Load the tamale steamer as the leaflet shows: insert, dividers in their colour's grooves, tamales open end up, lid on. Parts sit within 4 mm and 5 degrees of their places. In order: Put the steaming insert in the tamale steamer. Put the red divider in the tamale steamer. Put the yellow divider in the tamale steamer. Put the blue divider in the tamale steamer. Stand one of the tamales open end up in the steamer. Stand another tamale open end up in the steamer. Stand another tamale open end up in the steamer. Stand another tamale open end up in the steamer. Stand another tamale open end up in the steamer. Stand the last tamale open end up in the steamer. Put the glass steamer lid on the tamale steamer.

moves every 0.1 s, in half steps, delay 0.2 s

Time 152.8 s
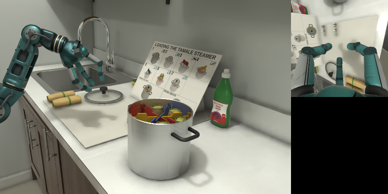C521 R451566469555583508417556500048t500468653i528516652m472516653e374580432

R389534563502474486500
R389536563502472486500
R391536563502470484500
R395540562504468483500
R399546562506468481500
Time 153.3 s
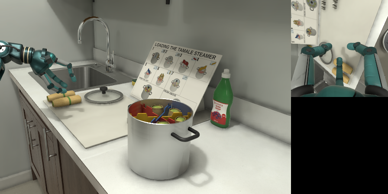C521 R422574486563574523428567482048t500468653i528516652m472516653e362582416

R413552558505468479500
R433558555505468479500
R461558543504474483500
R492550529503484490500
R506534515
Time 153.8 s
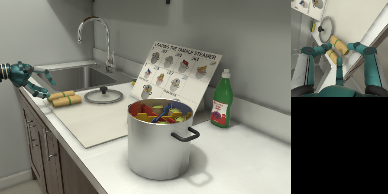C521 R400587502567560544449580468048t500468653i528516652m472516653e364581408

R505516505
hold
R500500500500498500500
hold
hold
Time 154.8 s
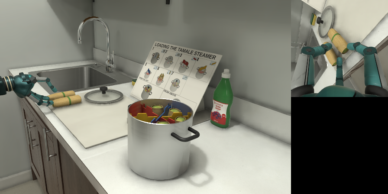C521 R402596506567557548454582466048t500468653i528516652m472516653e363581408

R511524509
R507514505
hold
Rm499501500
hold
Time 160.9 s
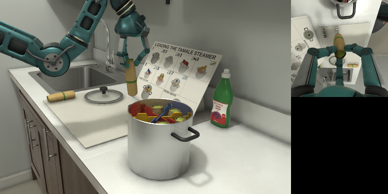C521 R493541451498599513400497504026t500482650i520511651m480511651e437535435

R540454390491530511500i473493485m527492485
R527468396490532513500i473493486m527492486
R514488407490534513500i473493486m527493486
R505510433491528511500i473493486m527493486
R502526466493518507500i473493486m527493486
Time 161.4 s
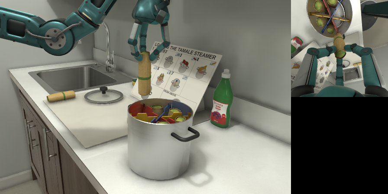C521 R503532423489599508406487533026t500482650i520511651m480511651e445518422

R501526490i473493485m527493485
R498514500498502500500t500505498i473493485m527493485
R498502502i473493485m527493485
Ri473493486m527493486
Ri473493486m527493486
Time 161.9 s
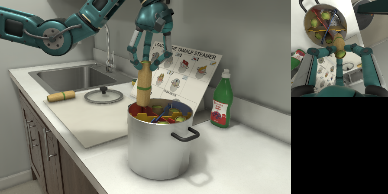C521 R503537418486599506410485541026t500482650i520511651m480511651e445520421

Ri473493486m527493486
Ri473493485m527493486
Ri473493485m527493486
Ri473493485m527494486
R498498500i473494485m527494486
Rt500504498i473494485m527494485
Ri473494485m528494485
R500498500i473494486m527494486
Ri473494486m527494486
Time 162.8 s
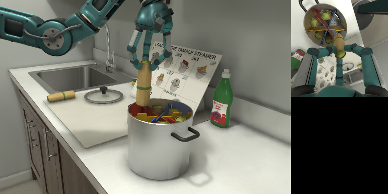C521 R503537418486599506410485541026t500482650i520511650m481511651e445520421

R500500500500500502500i473494486m527494486
R498516500503500504500i473494486m527494486
R496536501503500504500t500504499i473494486m527494486
R494562499i473494486m528494486
R496580501500500498500i473494486m528494486
R496592501497500496500i473494485m528494485
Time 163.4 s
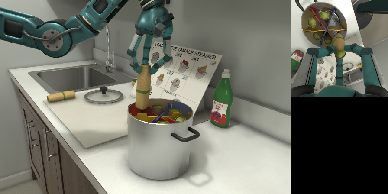C521 R502542418484598507410482540026t500482650i520511651m481511651e443524420

R496590503497500494500i473494486m528494486
R496578503i473494486m527494486
R498560500i473494486m527494486
R500544498i473494486m528494486
R500534498i473494485m528494485
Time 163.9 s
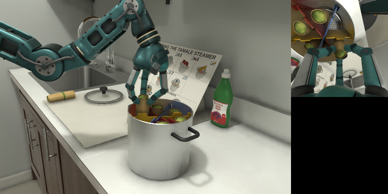C521 R502565419487599506410485541026t500482651i520511651m481511651e436539421

R500518500i473494486m528494486
Ri473494486m527494486
Ri473494486m527494486
R498500500i473494486m528494486
Rt500503499i479495490m520492490
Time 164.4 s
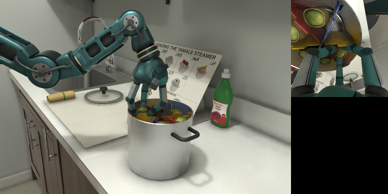C521 R502571418487599506410485541026t500482651i520511651m481511651e435542421

Rt500501499i492498497m508498497
R500500500t500499500i501500500m499500500
R500498500
R498492500t500498500i501501500m499501500
R498482500t500497500i501501500m499501500
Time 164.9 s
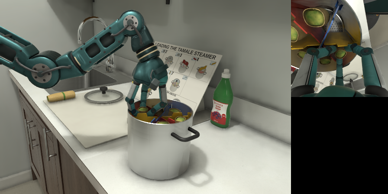C521 R502571418487599506410485541029t500481651i521512651m479512651e435542421

R498472500t500491500i505503500m495503500
R500456500t500490501i506503501m494503501
R498440502500500498500
R478442519496494488500t500496501
R455452540493486479500t500498501m498501501
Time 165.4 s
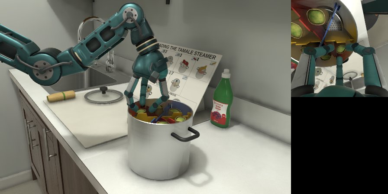C521 R502563419487599506410486541042t500471651i526515651m474515652e437538421

R431474561493482475500i501501501
R419492573493482475500
R410506580495484476500t500499500
R408514581495484478500
R406520581495482480500
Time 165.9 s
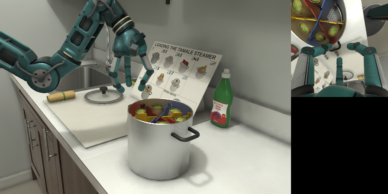C521 R487555432508600500405507529048t500468652i528516653m472516653e425553432

R406522581497482480500
R406524581500484482500
R404526581500484482500
R404526581498482482500
R406526579500482484500
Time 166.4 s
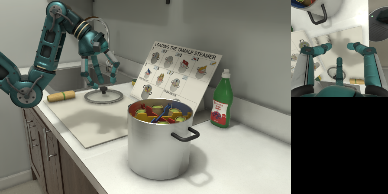C521 R463560454528596500405527514048t500467652i528516653m472516653e401569442

R405526577502482484500
R405528577502480484500
R405528575502480484500
R407526573502480484500
R407526573504478481500
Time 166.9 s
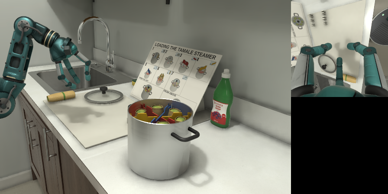C521 R438566475543590506410543498048t500467652i528516653m472516653e375578441

R407528573506476481500
R406530571506476483500
R406532569506476481500
R408534569506476481500
R412536568505474479500
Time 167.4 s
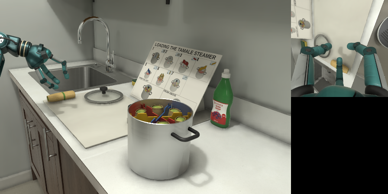C521 R413573495556580519421559482048t500467652i528516653m472516653e362581430

R416540568507474477500
R424546566509472477500
R445550560509472477500
R466552549507476479500
R490548534504484487500
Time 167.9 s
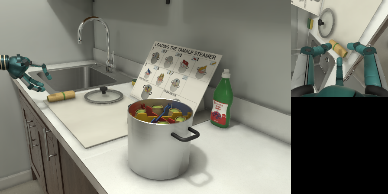C521 R391583514566565539443576470048t500467652i528516653m472516653e360582426

R507538521501492494500
R509522509
hold
R502500500
hold
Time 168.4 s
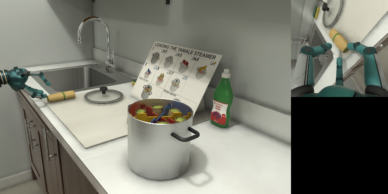C521 R389593521567557547453582467048t500467652i528516653m472516653e360582425

R502502500
R511518505
R524536511500498500500
R526542515
R522538513
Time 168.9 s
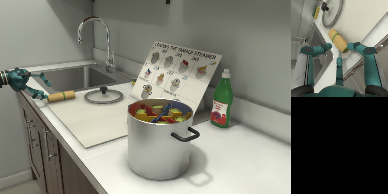C521 R391595521567557547453582467048t500467652i528516653m472516653e361582425

R511522509
hold
R500502500
hold
Rt500502500i497498500m502499500
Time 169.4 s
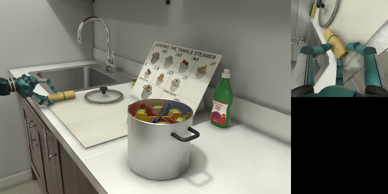C521 R395601524567557548454582466048t500467652i527516653m473516652e361582425

Rt500504500i495497500m504498500
Rt500504500m504498500
Rt500504500i495497500m504498500
Rt500504500i495497500m504498500
Rt500504500i499500500m501500500
Rt500504500
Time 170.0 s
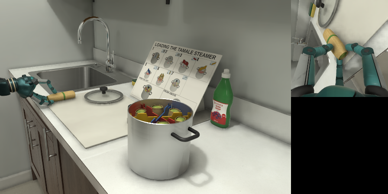C521 R395601524567557548453582466038t500472652i523513653m476514653e361582425

Rt500504500
Rt500501499i495497498m504498498
Rt500505498i488493496m511494496
Rt500509495i483490492m516491493
Rt500511496i483490492m517491493
R500496500i484491492
R502484502
R504472503
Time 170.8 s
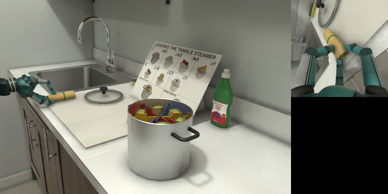C521 R395601524567557548454582466031t500478651i521512652m478513652e361582425

R509460507i484491492
R511454509t500506497
R511458507i483491492m516491493
R509468505i483491492m516492492
R504484503i484492492m516492492
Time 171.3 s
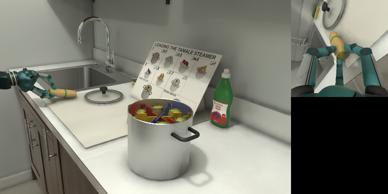C521 R397592525567558548453582466027t500482650i520512652m479512652e361582427

Rt500503499i484492492m516492492
Ri484492492m516493493
Ri484493492m515493493
R500498500t500505498i481491491m519491491
R509490505495500509500t500510495i476488486m524488487
R516482512486500518500i475488486m525488486
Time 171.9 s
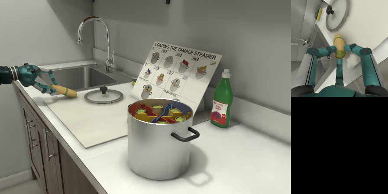C521 R397589526567558547453582466027t500482650i519511652m479512652e361582428

R522476517481500527500i475488485m525488486
R527474521478500531500i475489485m525488486
R529472520476500531500i475489486m525489486
R529470520476500531500i475489486m525489486
R529472520476500533500i474489486m526489486
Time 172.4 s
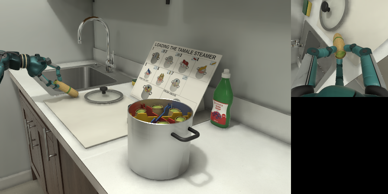C521 R403584530550579536436561454026t500483649i519511652m479512652e362579442

R529470520478502533500i474490486m526489486
R535464518488518530500i474490486m526489486
R544458512497538525500t500509496i474490486m526490486
R555456507503552522500i474490486m526490486
R567458501505558522500i474490486m526490486
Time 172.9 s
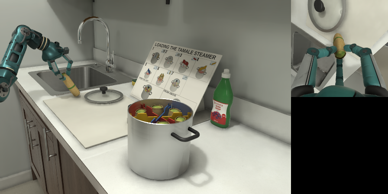C521 R412576534528594519416534457026t500483649i519511652m480512652e371568465

R576464494505558520500i474490486m526490486
R583472489504558518500i474490485m526490485
R587480485504558514500t500508496i473491485m527490485
R588484480504558512500i473491485m527490485
R588490478505556509500i473491485m527490485
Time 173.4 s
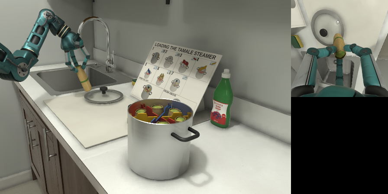C521 R432568532519598510402518509026t500483650i519511652m480512651e385554478

R588496476505556509500i473491485m527490485
R590502476507556507500i473491485m527490485
R587506474509556507500i473491485m527490485
R585512473511558507500t500508497i473491485m527490485
R581516471511558505500i473491485m527490485
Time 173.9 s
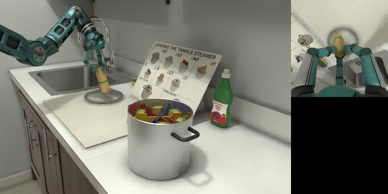C521 R456568526514599507419507559026t500483650i519511652m480512651e402540481

R575518470515558504500i472491485m528490485
R571520471517560504500i472491485m528490485
R565520469520562501500i472491485m528490485
R558516468522564501500t500507496i472491484m527491485
R552514469524564501500i472491484m527491485
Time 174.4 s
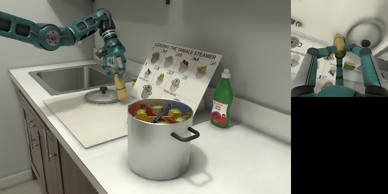C521 R476573518515598513463493593026t500482650i519511652m480512651e417525478

R549510471526566499500t500507497i472491485m528491485
R543510472526566499500i472491484m528491484
R541508474528566498500i472491484m528491484
R537508477528568500500i472491484m528491484
R531506478529568502500i472492484m527491485
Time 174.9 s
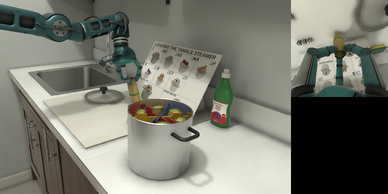C521 R489576510527593524522470593026t500482650i519511652m480512651e426519471

R527502478529570504500i472492484m527492485
R521502479525566507500t500506497i472492484m527492485
R512500486515540506500i472492485m528492485
R505500495506514501500i472492484m528491485
Ri472492484m528492485
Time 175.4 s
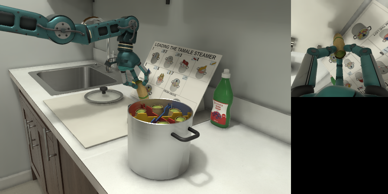C521 R496578505538589525568455558026t500482650i519511651m480512651e431519464

Rt500506498i472492485m528492485
R500498500502504502500i472492485m528492485
R507498491509528507500i472492485m528492485
R514496480518554512500i471492485m528492485
R516492472522568517500i471492484m528492485
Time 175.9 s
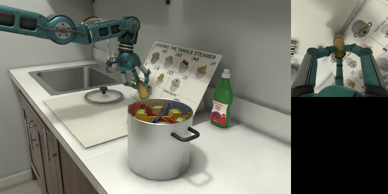C521 R497578505539589525574454550026t500482650i519511651m480512651e432518464

R514488468523570519500i471492484m528492485
R514480466519568520500t500505498i471493484m528492485
R513476462515568520500i471493485m528492485
R515468458513566522500i471493484m528492485
R516464450511564523500i471493484m528492485
